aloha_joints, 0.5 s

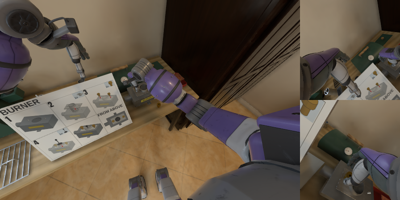R joints 51 14 -41 92 17 -76 27, 544 -32 108, 0 0 -100, 97 25 0, 40, tips 14 16 125, 24 71 125, 6 72 125, -10 41 64. L joints 80 39 -46 118 48 -104 54, 492 141 333, 0 0 -100, -100 0 0, 96, tips 15 12 123, 21 -106 124, 4 -106 125, -13 -107 122. Torso joints 499. Base. Head -14 56. Camera 115 -18 581, 54 -14 -83, -25 -97 0
[1.397, 0.685, -0.797, 2.064, 0.831, -1.822, 0.949, 1.00, 0.015, 0.012, 0.123, 0.021, -0.106, 0.124, 0.004, -0.106, 0.125, -0.013, -0.107, 0.122, 0.898, 0.246, -0.712, 1.598, 0.294, -1.330, 0.480, 0.42, 0.014, 0.016, 0.125, 0.024, 0.071, 0.125, 0.006, 0.072, 0.125, -0.010, 0.041, 0.064, 0.499, 0.000, 0.000, 0.000, -0.252, 0.974]

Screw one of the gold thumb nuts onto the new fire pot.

[1.398, 0.681, -0.799, 2.061, 0.829, -1.823, 0.949, 1.00, 0.015, 0.012, 0.123, 0.021, -0.106, 0.124, 0.004, -0.106, 0.125, -0.013, -0.107, 0.122, 0.943, 0.219, -0.704, 1.499, 0.308, -1.286, 0.450, 0.29, 0.015, 0.029, 0.123, 0.024, 0.071, 0.125, 0.006, 0.072, 0.125, -0.010, 0.040, 0.066, 0.499, 0.000, 0.000, 0.000, -0.252, 0.974]
